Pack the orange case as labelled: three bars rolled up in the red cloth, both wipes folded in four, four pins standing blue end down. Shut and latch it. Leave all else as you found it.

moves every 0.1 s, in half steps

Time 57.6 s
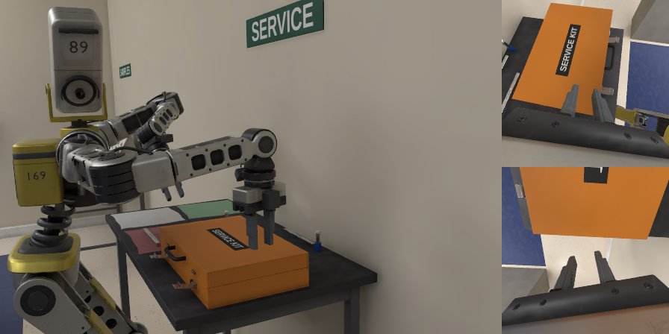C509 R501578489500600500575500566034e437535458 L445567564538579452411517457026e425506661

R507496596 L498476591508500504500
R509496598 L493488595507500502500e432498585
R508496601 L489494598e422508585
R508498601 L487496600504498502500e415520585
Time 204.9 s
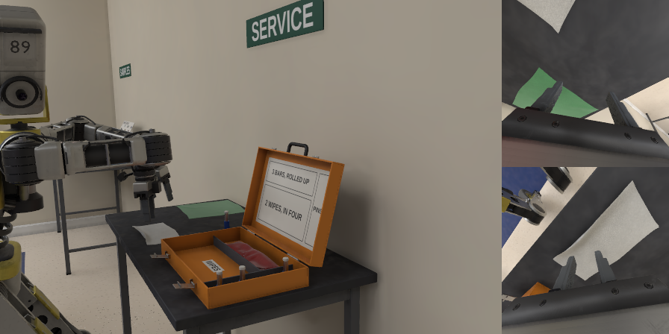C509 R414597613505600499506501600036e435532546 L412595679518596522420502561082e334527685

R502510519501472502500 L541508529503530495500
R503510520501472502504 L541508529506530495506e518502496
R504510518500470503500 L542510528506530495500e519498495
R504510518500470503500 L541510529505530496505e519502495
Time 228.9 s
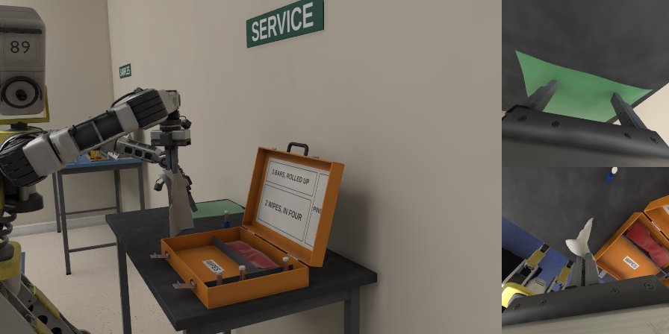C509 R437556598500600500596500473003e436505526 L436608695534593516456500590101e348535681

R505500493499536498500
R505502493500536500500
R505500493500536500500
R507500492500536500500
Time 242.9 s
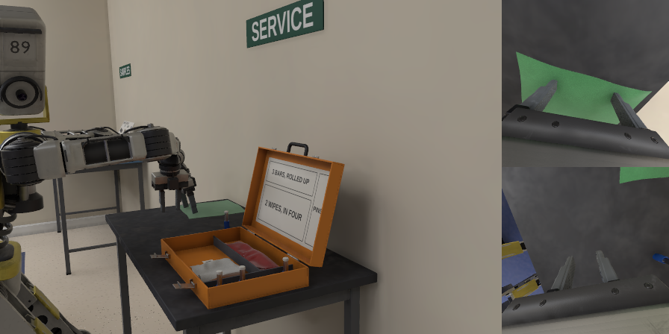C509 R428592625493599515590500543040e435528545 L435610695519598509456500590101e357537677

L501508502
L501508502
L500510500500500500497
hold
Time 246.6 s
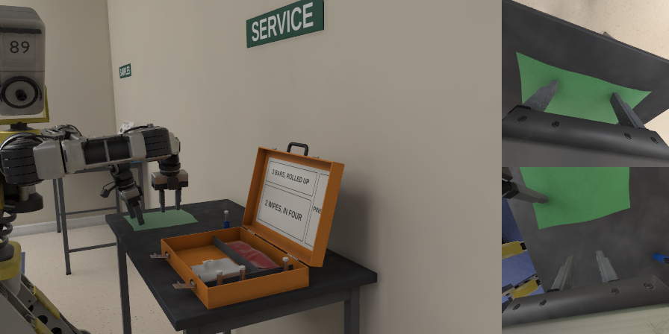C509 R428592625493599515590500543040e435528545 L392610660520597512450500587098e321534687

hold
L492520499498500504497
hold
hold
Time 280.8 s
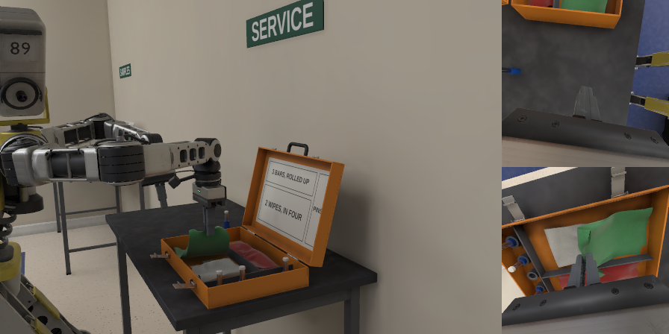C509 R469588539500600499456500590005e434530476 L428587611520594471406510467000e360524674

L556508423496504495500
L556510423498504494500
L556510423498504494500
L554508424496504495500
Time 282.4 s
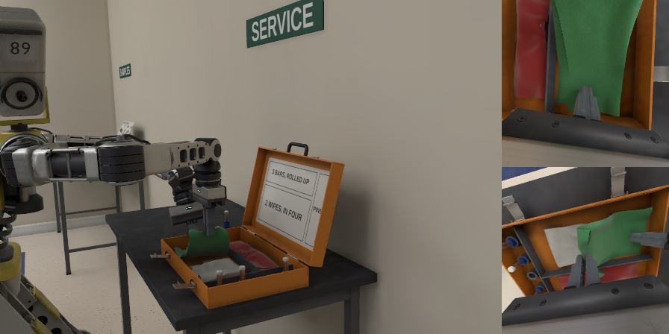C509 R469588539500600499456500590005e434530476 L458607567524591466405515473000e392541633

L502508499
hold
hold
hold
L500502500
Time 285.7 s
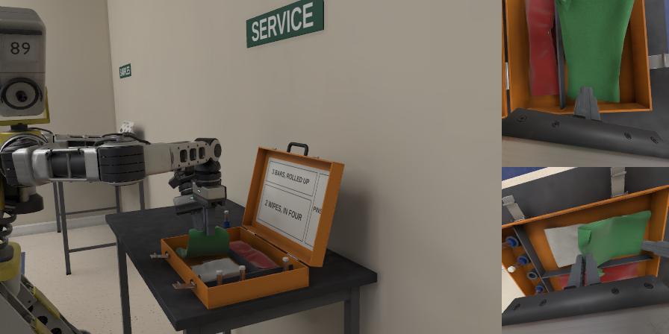C509 R469588539500600499456500590005e434530476 L459599573521591464403516484000e391540635

L465450546500498503500
L459458558500496503500
R502500499 L454468567500496503510
R503500498 L449480574500494503507
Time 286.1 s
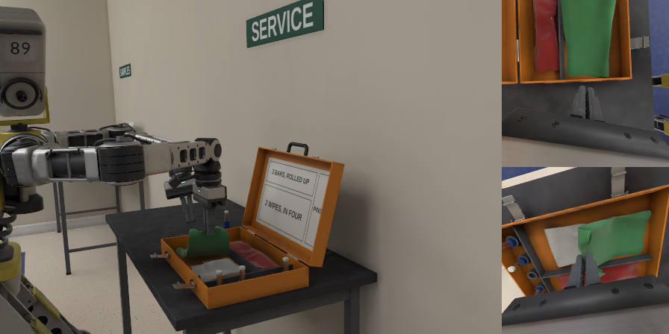C509 R469588539500600500456500590005e434530476 L450591586521591464403515481010e385533650

R505502496 L447490578499492506505
R507502492 L445496582499492506500e447484568
R507502492 L446498583499494506503e440486566
R507502492e498494497 L446496583499494506500e437496562
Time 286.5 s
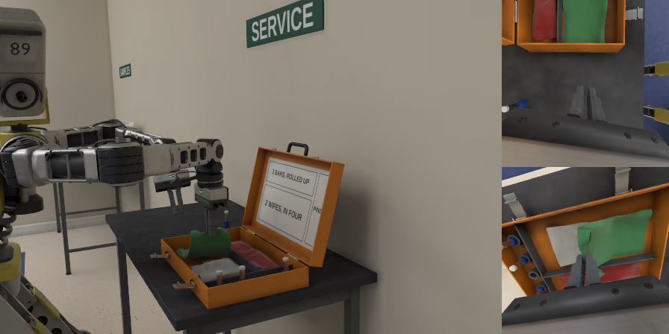C509 R470588537499600499456500590005e433531476 L438589603520591465404512475009e372530665

R506502495 L446498583501492507503e435502556
L446498581499492506500e434500549
L448498579499492506500e429498546
R502500499 L448496582499492506500e424496542
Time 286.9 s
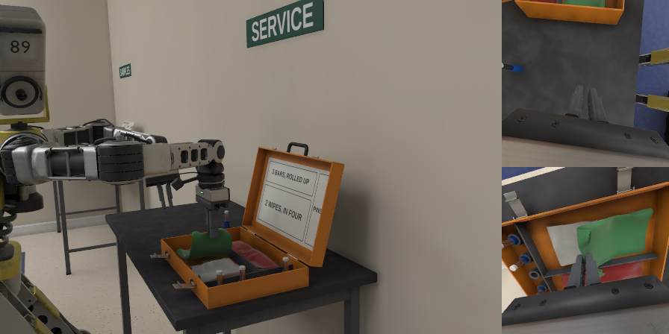C509 R471588537499600499456500590005e433530476 L426588621519592466405508469012e357530677

L446496583499492506504
L445496582499492506500
L446496581501494504503
L448498577501494504500
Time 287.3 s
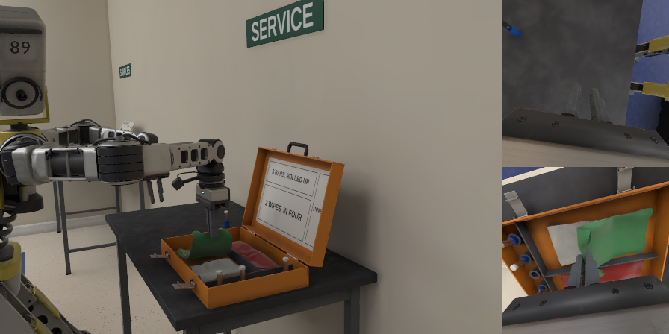C509 R471588537500600500456500590005e433530476 L414588639518592466407505464019e340530684

L453498573499494506500
L460498562499494506500
L468498550500494503500
L478498533
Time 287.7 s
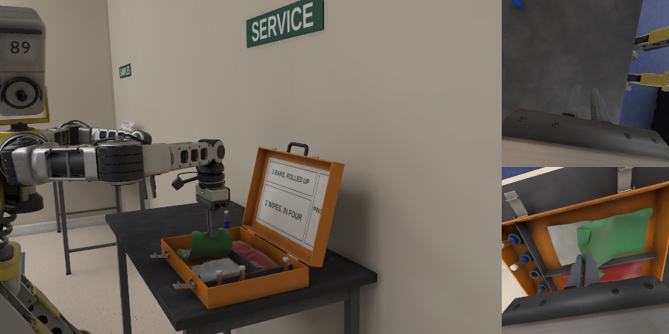C509 R471588537500600500456500590005e433530476 L406587651517593467409503460019e328531686

L486500518501498502500
L496500508
L500500503
hold
hold
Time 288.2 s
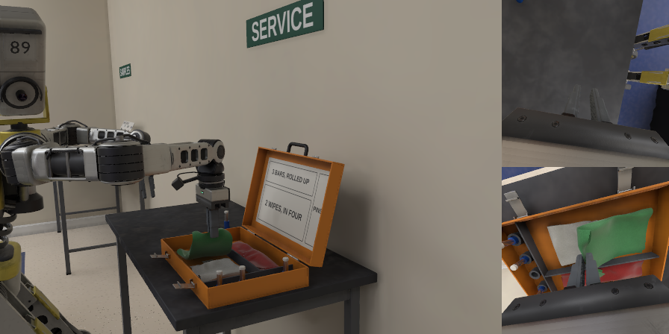C509 R471588537500600499456500590005e433530476 L405587653517593467409502459019e325532686

R498502504
R496504508502502499500
R493510513
R491514520
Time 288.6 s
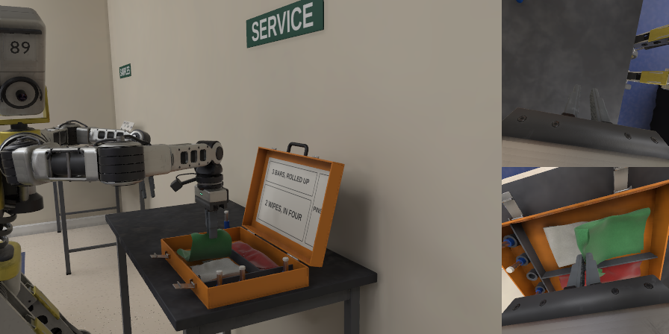C509 R470590539500600500457500590005e434530476 L405587653517593467409502459019e326532686

R488518530500502500500
R486518537500504500500
R482518542
R481518543502502499500
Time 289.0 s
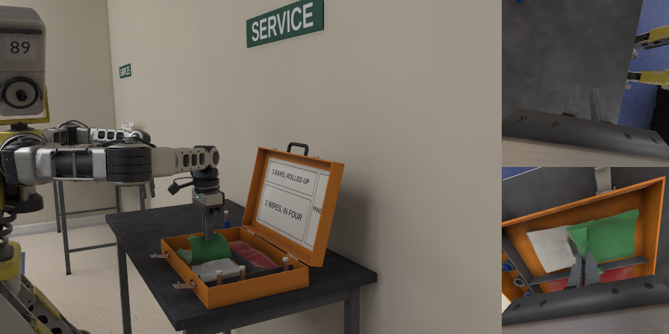C509 R467594547500600500458500591005e436532481 L405587653517593467409502459019e326532686

R479516545
R480514546500502500500
R482514545
R482514542e512500534
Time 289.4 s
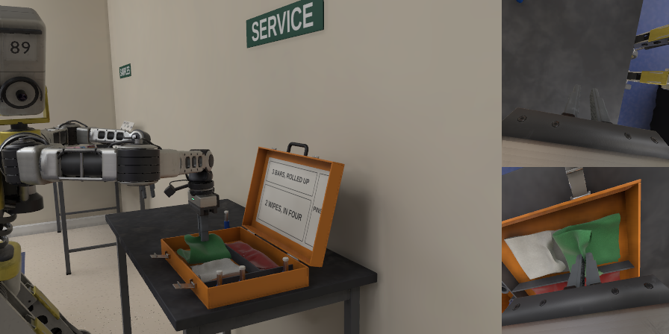C509 R463597556501600500460500592005e439533488 L405587653517593467409502459019e326532686

R483514539500502500500e510500533
R484514538e509504531
R485518532e508508527
R488516527500502500500e506506523
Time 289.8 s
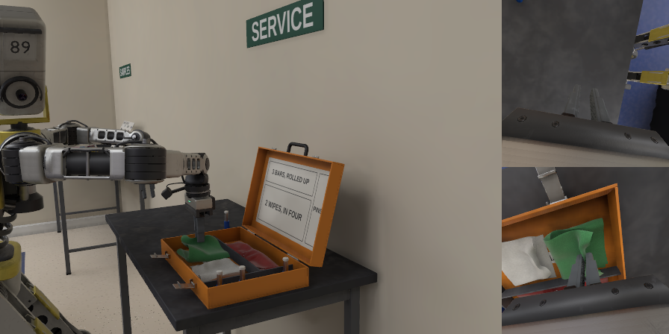C509 R459600564500600500461500592005e441534495 L405587653517593467409502459019e326531686

R492518522
R494520515499500498500
R498522507496500498500
R500520500496500498500
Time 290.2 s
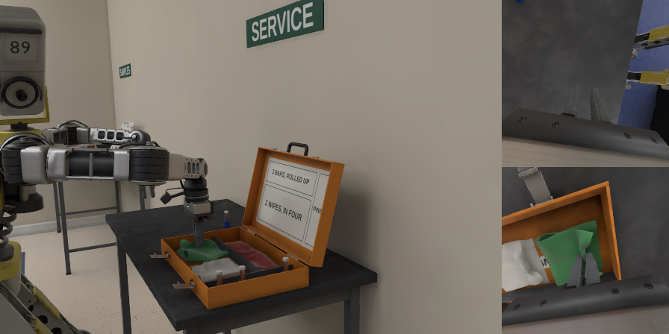C509 R458605567501600498461503592005e442535499 L405587653517593467409502459019e326531686

R500518497496500498500
R502514496
R502510499499500498500
R502506499
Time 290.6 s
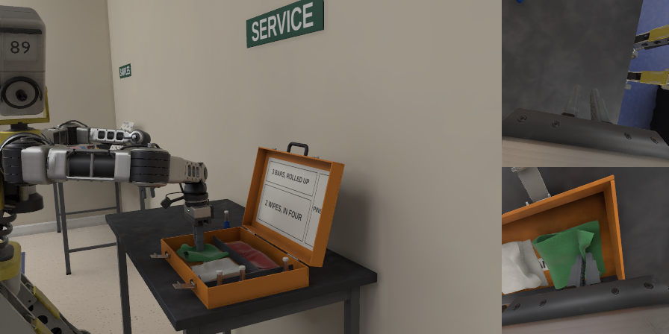C509 R458607566503600496461505592005e442537500 L405587653517593467409502459019e326531686

hold
hold
hold
R498500504501500502509
R496500508501500502518
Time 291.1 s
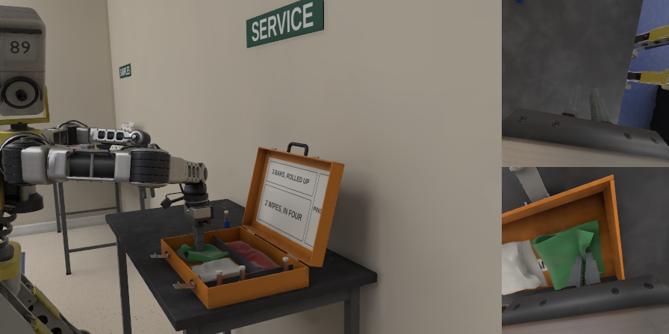C509 R458608567502600497461504592020e442537500 L405587653517593467409502459019e326531686

R495500509504500502500
R495500509504500502509
R496500508504500502500
R497500510504500502500
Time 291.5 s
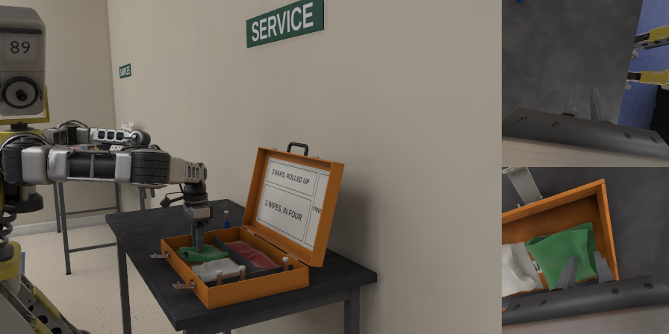C509 R457608569501600499461501592032e442537500 L405587653517593467409502459019e326531686

hold
hold
R500496500
R500490500
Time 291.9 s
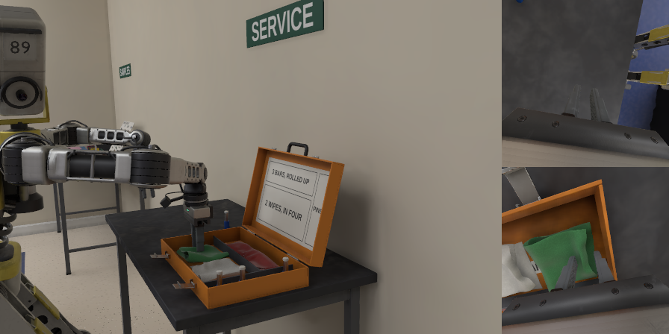C509 R457607569500600500461500592032e442537500 L405587653517593467409502459019e326531686

R500482500
R500476500
R500474500
R500476500
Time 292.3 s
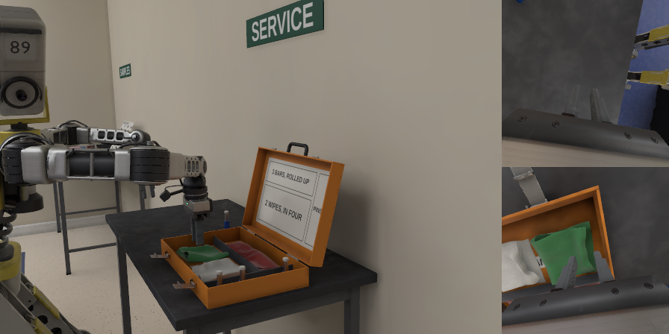C509 R457602569501600500461500592032e442535500 L405587653517593467409502459019e326531686

R500480500
R500488500
R500494500
hold
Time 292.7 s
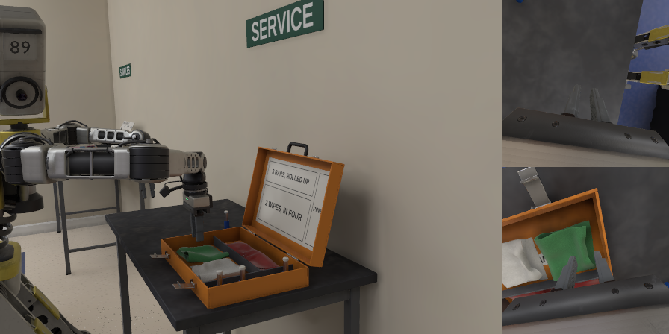C509 R457600569500600500461500592032e442534499 L405587653517593467409502459019e326531686

hold
hold
R500496503
R500490503502500499500
R501480504502498496500
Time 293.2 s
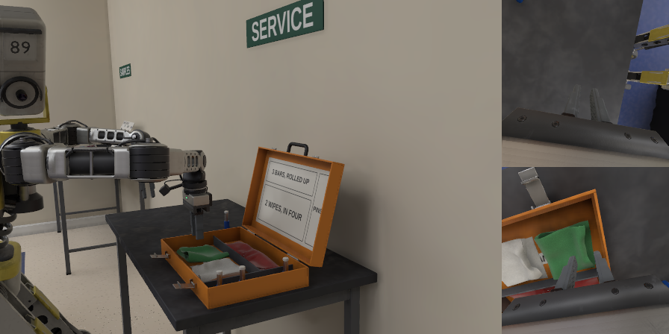C509 R457598570501600501461500592032e442534499 L405587653517593467409502459019e326531686

R501474507502496496500
R502466519502494496500
R502462529502492493503
R507464541504492492500
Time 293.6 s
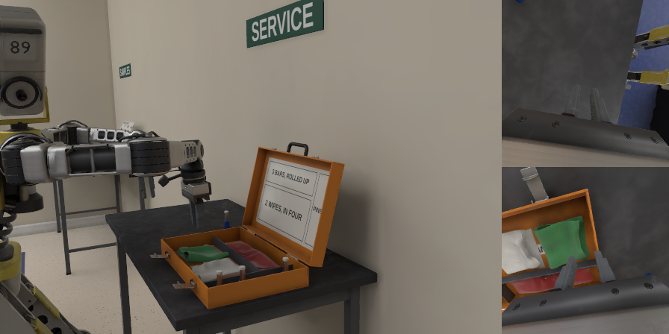C509 R458591574506600503456500590035e442531501 L405587653517593467409502459019e326531686

R508470552505490491500
R512476567507490489500
R515482577507488487500
R516486582507488487500
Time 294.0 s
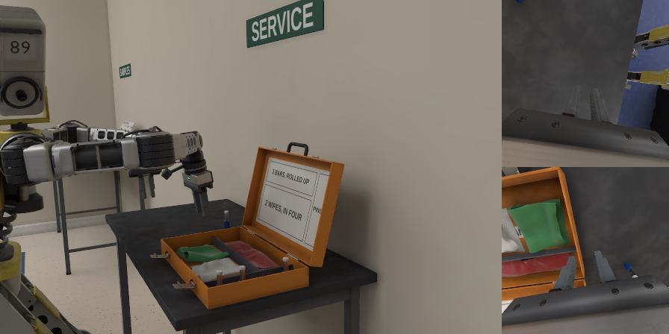C509 R460586589513599508449500586035e443529512 L405587653517593467409502459019e326531686

R515486583510488487503e497488564
R515488583510488487500e494490563
R516490579507488487500
R517496576507490489500
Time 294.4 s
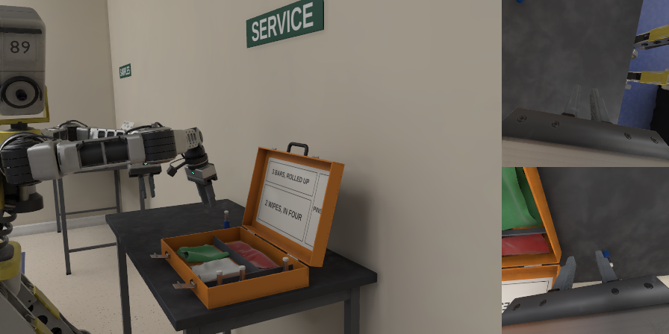C509 R464583607521596515442500581038e441527526 L405587653517593467409502459019e326531686

R519500572507490489500
R521506565507492489500
R522512557507494492500
R521520549505494493500
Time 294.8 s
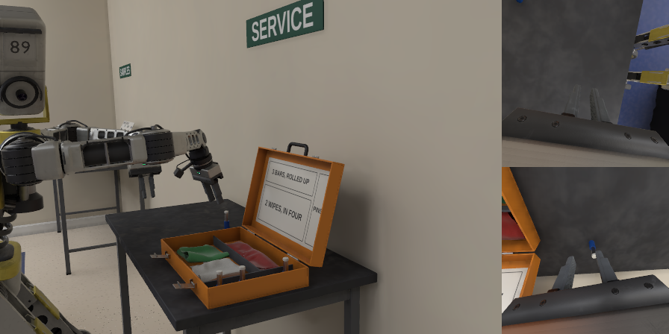C509 R468585621526594521437500578038e438529538 L405587653517593467409502459019e326531686

R522522544505494493500
R520520535503496495500
R517514528505498496500
R509510518503498498500
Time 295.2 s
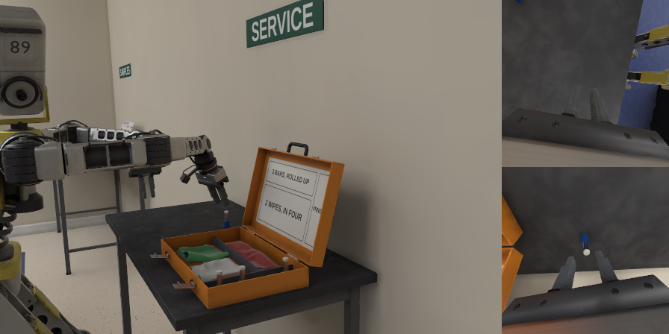C509 R472589628528593524435500576038e435533545 L405587653517593467409502459019e326531686

R506506511
R504502505
hold
hold
hold
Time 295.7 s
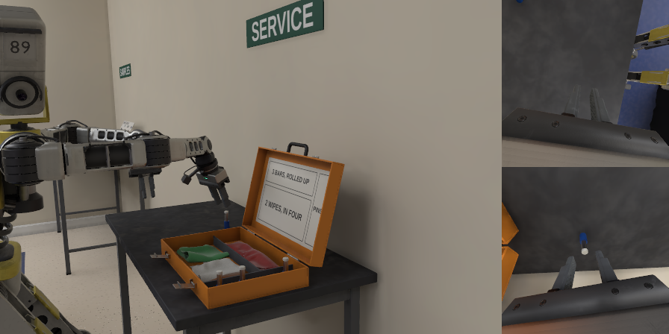C509 R472590629529593525435500576038e434534547 L405587653517593467409502459019e326531686

R500504500
R501508502
R505514503
R507520505
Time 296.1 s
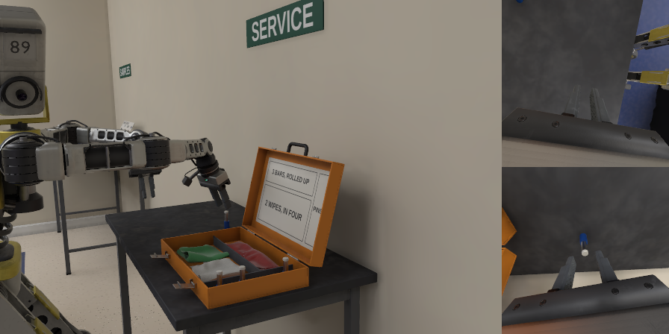C509 R473592629529593525435500576038e434534548 L405587653517593467409502459019e326531686

R508528507
R509530508
R506526508
R507522505
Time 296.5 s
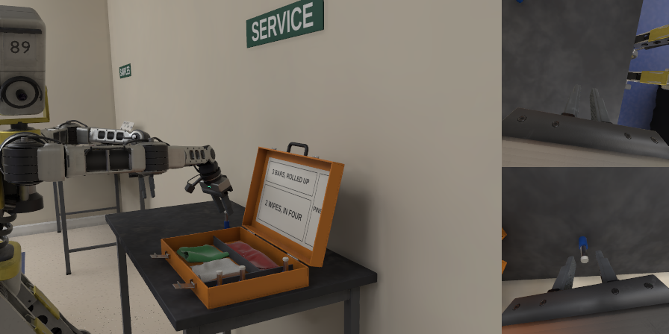C509 R475598631528593525435500576038e432538551 L405587653517593467409502459019e326531686

R505516503
R502510503
hold
hold
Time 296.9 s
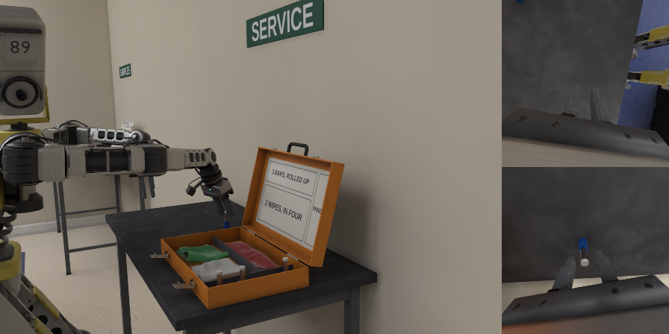C509 R475600631528593525435500576038e431540552 L405587653517593467409502459019e326531686

R500500500500500500462
hold
hold
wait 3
R500496500
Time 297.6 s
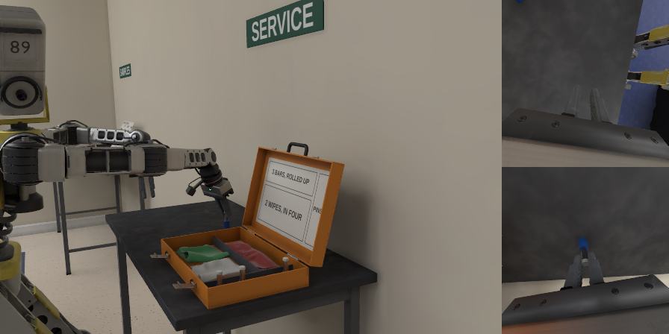C509 R475600631529593524435500576012e431540552 L405587653517593467409502459019e326531686

R500490500
R499478498
R498470494
R497460487
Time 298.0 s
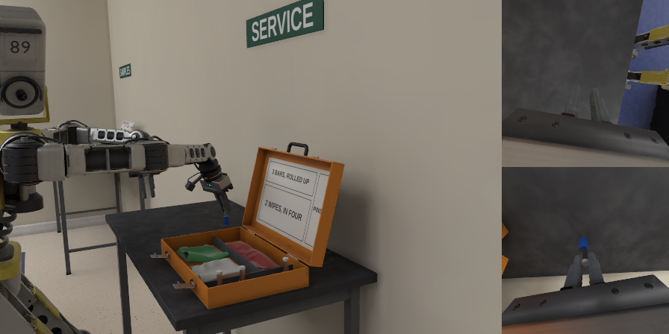C509 R475595630529593524435500576012e432537551 L405587653517593467409502459019e326531686

R495456478500502500500
R493456462500508500500
R492458448500512500500
R491464431500514500500
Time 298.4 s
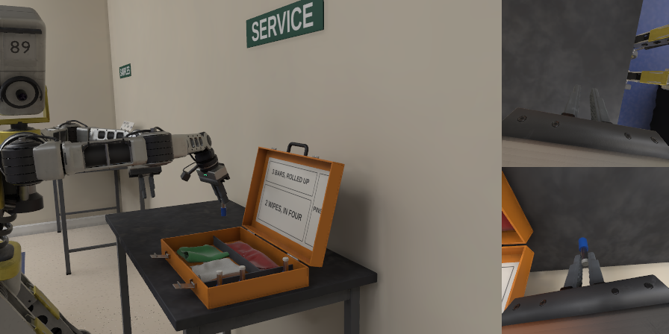C509 R473585621531592523440500580012e437531541 L405587653517593467409502459019e326531686

R490470419498516501500
R489472409498518501500
R488474405500520503500
R488476405501520502500
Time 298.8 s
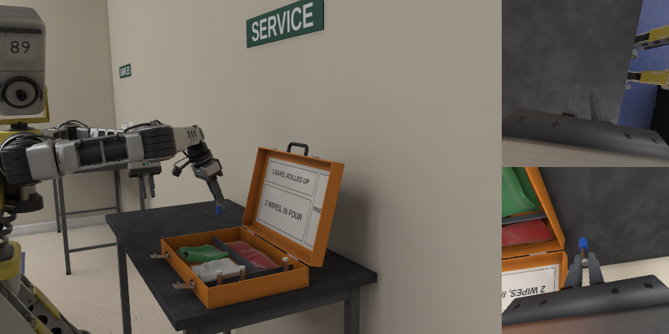C509 R471579602533592519451500587012e442525522 L405587653517593467409502459019e326531686

R492478407500520500500
R502482406498520501500
R510486406498522501500
R520492405498524501500
